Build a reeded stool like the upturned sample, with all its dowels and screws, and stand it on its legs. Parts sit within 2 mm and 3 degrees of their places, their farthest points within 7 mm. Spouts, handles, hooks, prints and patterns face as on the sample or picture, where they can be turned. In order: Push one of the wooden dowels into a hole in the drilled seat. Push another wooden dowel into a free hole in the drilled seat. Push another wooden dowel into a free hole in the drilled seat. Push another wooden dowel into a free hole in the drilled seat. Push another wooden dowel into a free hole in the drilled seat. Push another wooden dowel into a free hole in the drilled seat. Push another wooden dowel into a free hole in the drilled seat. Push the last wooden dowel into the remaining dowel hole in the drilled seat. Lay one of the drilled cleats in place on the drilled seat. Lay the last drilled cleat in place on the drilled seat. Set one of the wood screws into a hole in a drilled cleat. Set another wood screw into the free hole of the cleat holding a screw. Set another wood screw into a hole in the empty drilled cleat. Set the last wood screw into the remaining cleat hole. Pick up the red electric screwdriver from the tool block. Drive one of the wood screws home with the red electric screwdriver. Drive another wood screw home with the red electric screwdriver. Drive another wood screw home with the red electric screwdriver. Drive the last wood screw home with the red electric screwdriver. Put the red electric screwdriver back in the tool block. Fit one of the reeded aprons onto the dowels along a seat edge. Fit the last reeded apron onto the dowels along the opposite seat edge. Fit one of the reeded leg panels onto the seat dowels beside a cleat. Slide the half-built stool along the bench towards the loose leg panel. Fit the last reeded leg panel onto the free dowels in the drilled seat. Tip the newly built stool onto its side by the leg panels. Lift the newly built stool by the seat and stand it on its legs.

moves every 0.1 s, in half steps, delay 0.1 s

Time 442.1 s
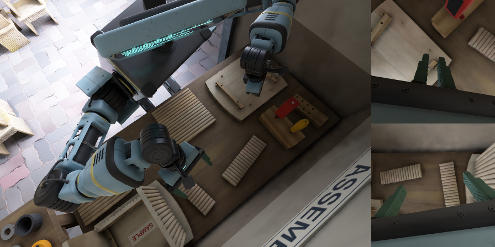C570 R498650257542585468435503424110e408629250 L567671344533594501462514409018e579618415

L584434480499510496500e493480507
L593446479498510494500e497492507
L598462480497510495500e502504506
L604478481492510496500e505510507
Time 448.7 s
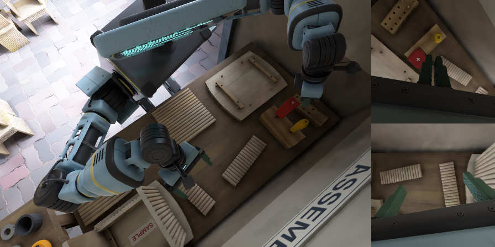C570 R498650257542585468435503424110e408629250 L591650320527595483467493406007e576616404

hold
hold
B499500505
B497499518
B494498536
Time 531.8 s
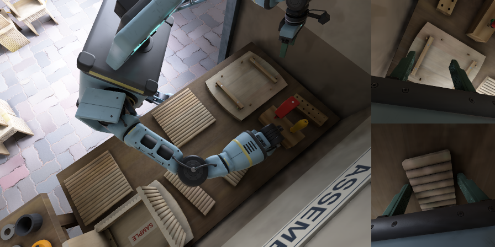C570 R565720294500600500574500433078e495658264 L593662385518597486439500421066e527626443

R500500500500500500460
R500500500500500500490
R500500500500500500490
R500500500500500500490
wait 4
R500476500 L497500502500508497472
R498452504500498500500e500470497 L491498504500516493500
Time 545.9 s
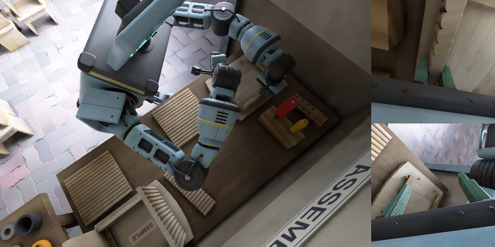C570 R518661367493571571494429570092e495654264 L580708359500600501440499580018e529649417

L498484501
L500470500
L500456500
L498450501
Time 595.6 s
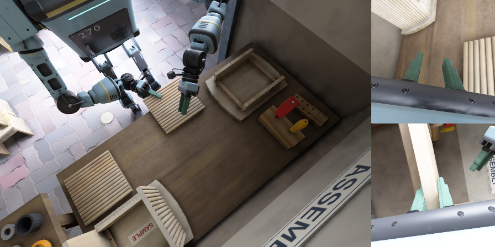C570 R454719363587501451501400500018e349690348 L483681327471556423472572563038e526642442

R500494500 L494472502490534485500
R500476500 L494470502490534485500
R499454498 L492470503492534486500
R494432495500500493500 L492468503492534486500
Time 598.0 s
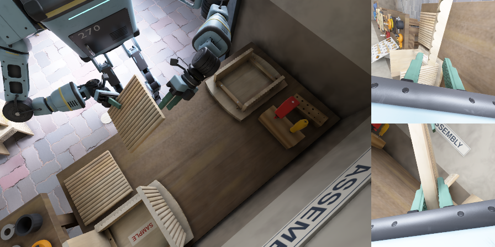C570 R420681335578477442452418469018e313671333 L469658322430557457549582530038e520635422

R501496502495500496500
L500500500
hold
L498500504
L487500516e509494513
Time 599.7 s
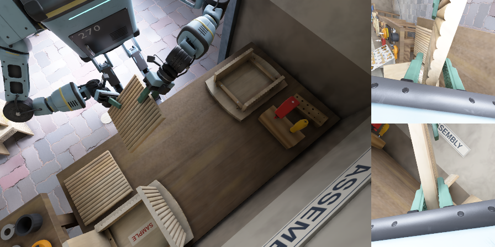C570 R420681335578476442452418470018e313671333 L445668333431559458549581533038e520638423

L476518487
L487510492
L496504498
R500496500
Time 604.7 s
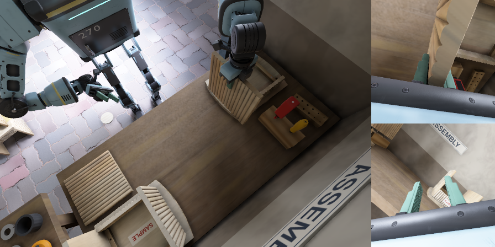C570 R406685346578476442452418469044e304671338 L532653341500600500580500560018e518607417

L508498550
L517498576
L518504585500500500500
L514524568
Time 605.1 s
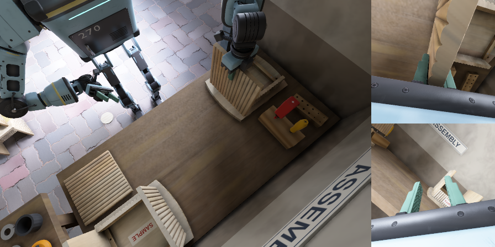C570 R406685346578476442452418469044e304671338 L536654355500600500580500560018e525608431

L507544541502500499500e515518543
L504556519e508518521
L503554508e504518509
L505542504e502516503
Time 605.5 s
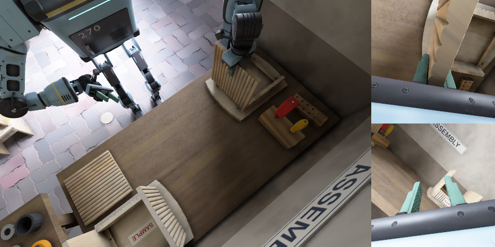C570 R406685346578476442452418469044e304671338 L537665361501600501580499560018e528612438

L506530505e502512506
L505516504
L501510502
L500508500
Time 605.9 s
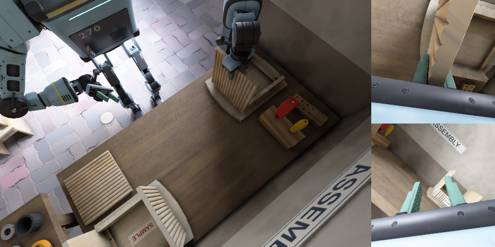C570 R406685346578476442452418469044e304671338 L538671362500600500580500560018e528615438

L500508500
L498512501
L498516501
L500516503
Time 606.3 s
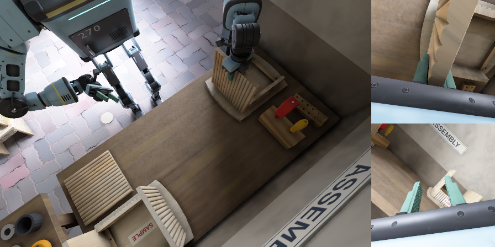C570 R406685346578476442452418469044e304671338 L538671361500600501580499560018e528615437

hold
hold
L498508504
L498502504
L500496503
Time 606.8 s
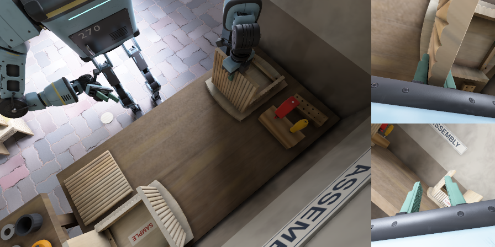C570 R406686346578476442452418469044e304671338 L538671361500600501580499560018e528615438

L500490503
hold
hold
L500492500
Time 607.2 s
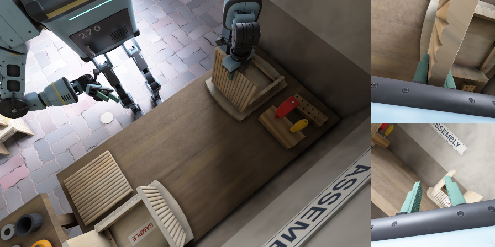C570 R406685346578476442452418469044e304671338 L538671362500600501580499560018e528615438

hold
hold
hold
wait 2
L498492497
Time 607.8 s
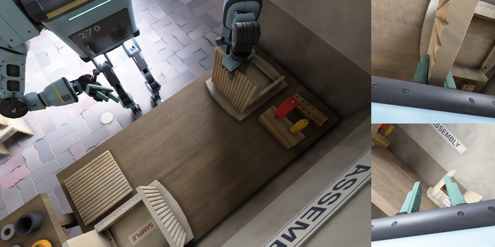C570 R406685346578476442452418469044e304671338 L538671362500600501580499560018e528615438

L497488495
L499490496
L504496502
L505502504
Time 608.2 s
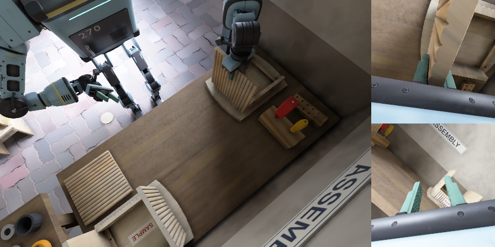C570 R406685346578476442452418469044e304671338 L538670361501600501580499560018e528614438

L501506502
L500510500
L500510500
L498510501
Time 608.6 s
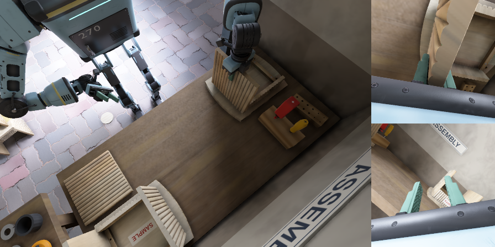C570 R406685346578476442452418469044e304671338 L538671361500600501580499560018e528615437

L500514503
L500516503
hold
hold
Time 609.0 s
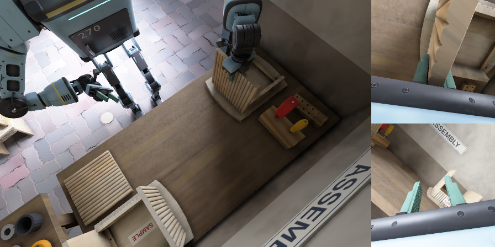C570 R406685346578476442452418469044e304671338 L538672361500600501580499560018e528615437

L498502504
L498490504
L495484503
L491482504
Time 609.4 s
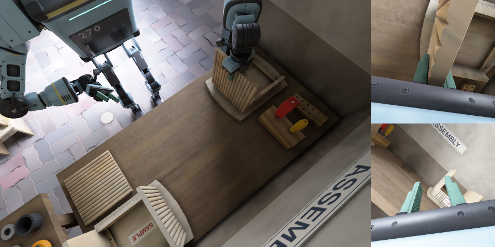C570 R406685346578476442452418469044e304671338 L538671361500600501580499560018e528615438

L493488505
L501494504
L502500503e500494500
L501506502e500496503
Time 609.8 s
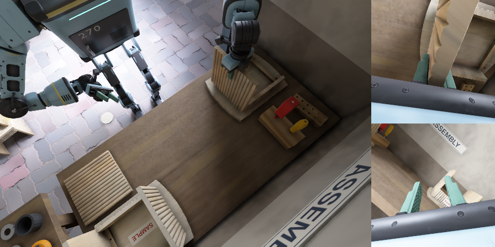C570 R406685346578476442452418469044e304671338 L537670362500600501580499560018e528615439

L500510500e500502500
L498512501e500506500
L500508500e500504500
L500508500e500502500
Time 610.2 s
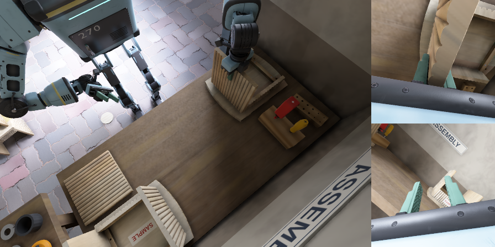C570 R406685346578476442452418469044e304671338 L537672362500600501580499559018e528615439

Le500502500
hold
hold
hold
L498518501500498500510
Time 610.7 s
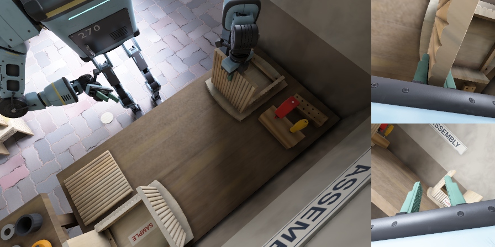C570 R406685346578476442452418469044e304671338 L537673362500600501580499559018e528615438

L498530501500498500506
L501532502
L503520500
L501524502
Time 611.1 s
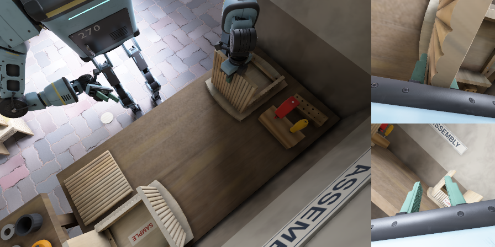C570 R406685346578476442452418469044e304671338 L537677362500600501580499560024e528617438

L501530502
L501534502
L501534502
L501534502
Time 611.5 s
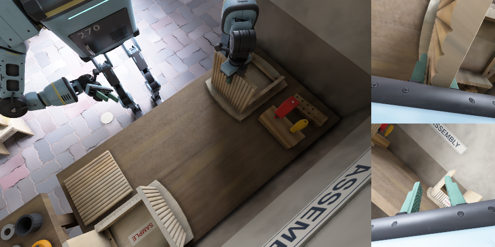C570 R405685346578476442452418469044e304671338 L537679362500600501580499560024e528618438

hold
hold
hold
L504536502
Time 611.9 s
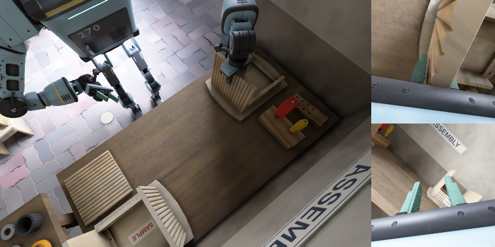C570 R405685346578476442452418469044e304671338 L537679362500600501580499560024e528618438

L504540502
L501544502
L501548502
L502548503
hold
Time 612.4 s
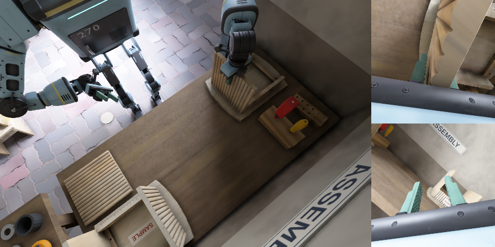C570 R405685346578476442452418469044e304671338 L537679362500600501580500560024e528619437

hold
L501528502499500498510
L500506500
L500474500e502482506
L500438500e501466504
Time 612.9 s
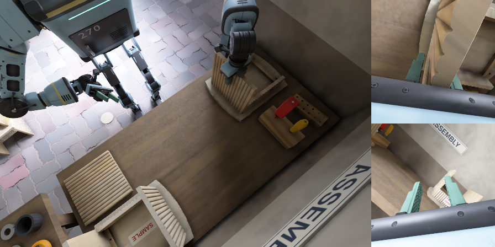C570 R406686346578476442452418469044e304671338 L537678362500600501580499560034e528618438

L498404501e499460506
L500396503500498500506e496458498
L500408500498488501500e496462501
L499430498497478502500e496468498
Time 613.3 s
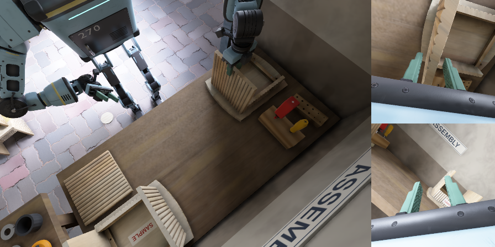C570 R406685346578476442452418469044e304671338 L537656362500600499578500563040e528609439

L499458498497470502500e498484501
L500470497494464502500
L500486500495462503500
L500484500494462502500
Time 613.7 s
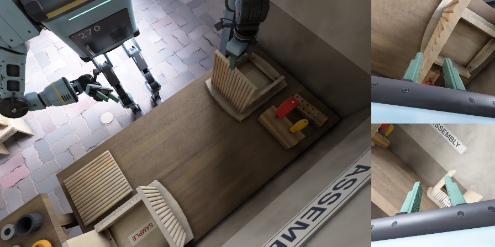C570 R406685346578476442452418469044e304671338 L537649362499600496559504581040e528606440

L500492500495464503500
L503494500495464503500
L507496503495462503500
L506498505495462503500
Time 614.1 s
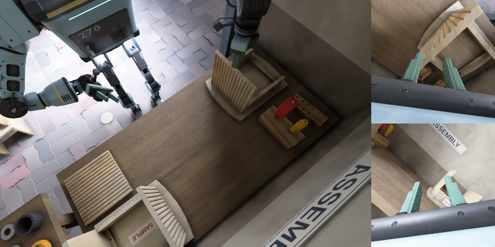C570 R406685346578476442452418469044e304671338 L538647362499600492534508594040e528606442

L507502507495462503500e503496518
L510504508497462502500
L511506509497464502500
L512510511495464503500
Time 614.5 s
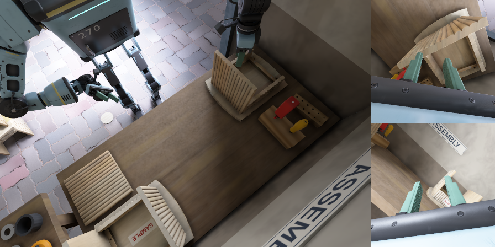C570 R406685346578476442452418469044e304671338 L540648364500599488506511599040e529606446

L514512512495462503500
L516514513495462503500
L516516513495464503500
L518518515496464505500
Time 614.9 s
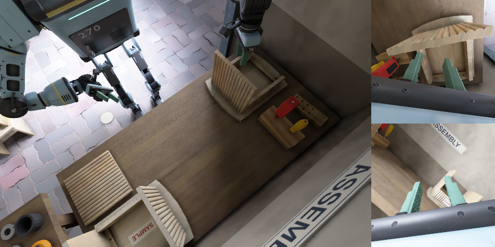C570 R406685346578476442452418469044e304671338 L543651366502599485478515596040e530608450

L519520516496462505500
L520522518496462505500e502504520
L521524519498464504500
L524526520498464504500
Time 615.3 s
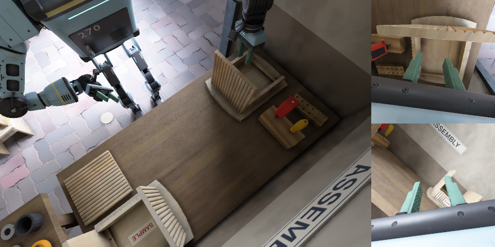C570 R406685346578476442452418469044e304670338 L547655370503599483451516586040e530610455

L524532520496462505500
L524530520495462503500
L525530522495462503500
L528530522496464505500
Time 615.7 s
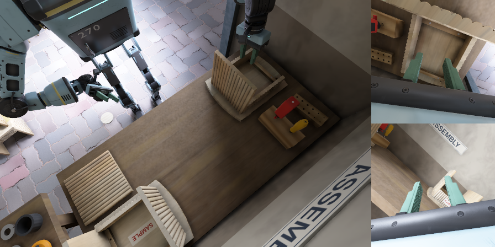C570 R406685346578476442452418469044e304670338 L553662374506598481428517568040e530613460

L529534524499464506500
L531534523498462504500
L529536524496462505500
L529536524496464505500
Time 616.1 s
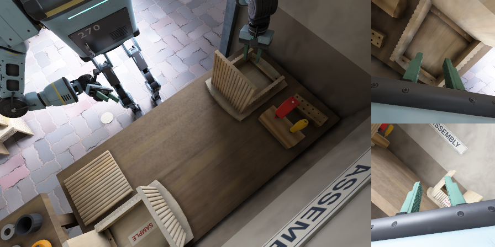C570 R406685346578476442452418469044e304670338 L559669379507598481412515544040e530616463

L530536525497464507500e499504516
L532536524497462507500
L532536524498462504500
L532536524498462504500
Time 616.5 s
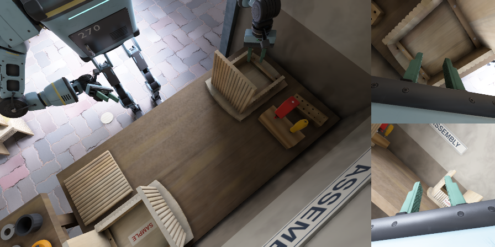C570 R406685346578476442452418469044e304671338 L566677385509598482402512517040e530618466

L534536525497462507500
L534536525497464507500
L533534523498464504500
L532534524498462504500
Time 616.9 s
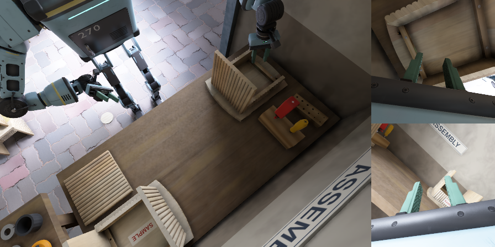C570 R406685346578476442452418469044e304671338 L573685390510598483401508489040e530620467

L533532523497462507500
L532532521497464507500
L531530520499464506500
L529528521499466506500
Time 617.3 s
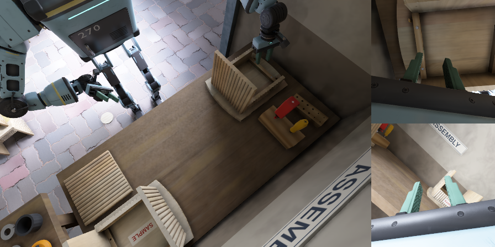C570 R406685346578476442452418469044e304671338 L580692395510598484408503462040e530623465

L527524518498468504500
L525520514500472503500
L521516512500478503500e502500486
L514512510500484503500
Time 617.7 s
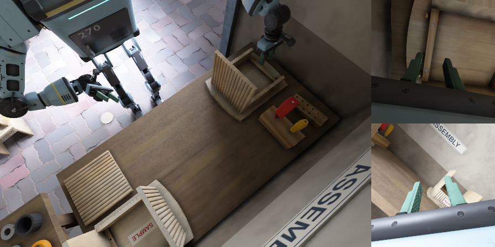C570 R406685346578476442452418469044e304671338 L586697398510598486418500443040e530624463

L506504505498490501500
L501502502
hold
hold
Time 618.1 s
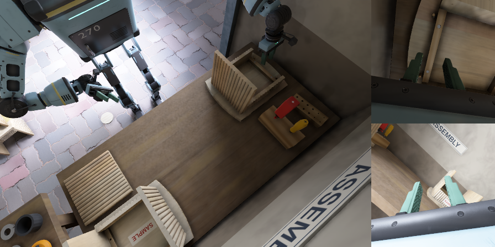C570 R406685346578476442452418469044e304671338 L586697399511598485420500439040e530624463

L500516497503502500496
L502534496
L501552494
L502560496
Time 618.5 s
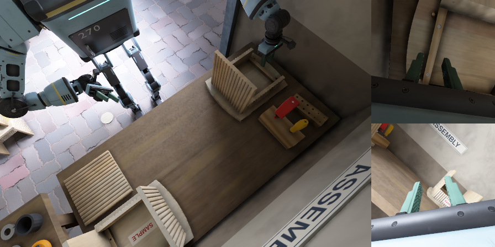C570 R406685346578476442452418469044e304671338 L587704398510599487420500440036e530627460

L500556497
L502546499
L500536500
L500526500
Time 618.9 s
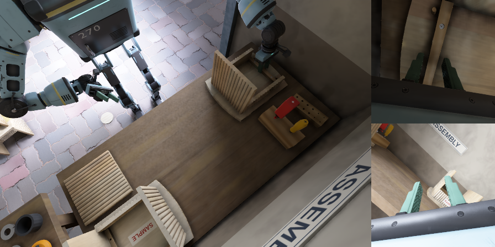C570 R406685346578476442452418469044e304671338 L587714398510599487420500440036e530633456

L500514500
hold
hold
L500500500500500500464
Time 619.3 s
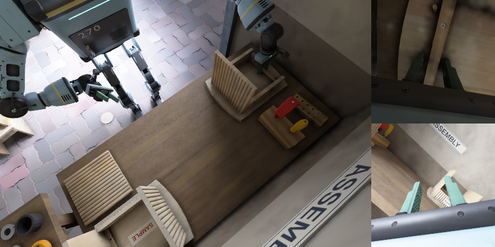C570 R406685346578476442452418469044e304671338 L587716398510599486420500440036e529634455

hold
hold
hold
hold
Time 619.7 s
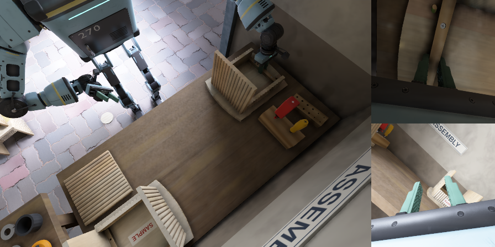C570 R406685346578476442452418469044e304671338 L587716398510599486420500440017e529634455

hold
L488500494
L476500483
L455500468
L441500454e502486499
L433500447
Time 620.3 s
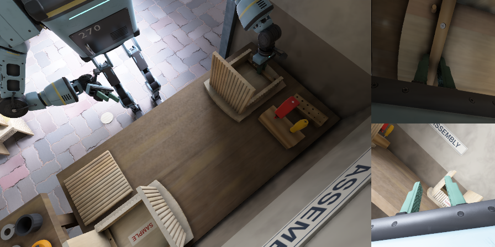C570 R406685346578476442452418469044e304671338 L582716395511599487421501439017e530632457

L432500448
L433500449
L433500449
L430500449
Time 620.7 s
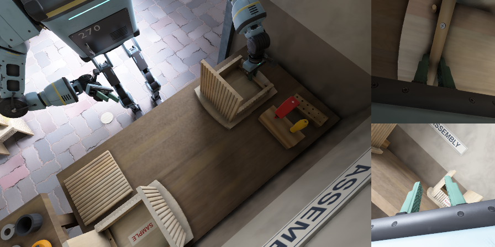C570 R406685346578476442452418469044e304671338 L569716386511598487421501439017e530631455

L429500447
L430500449500504503500e499494474
L431500451
L431500451
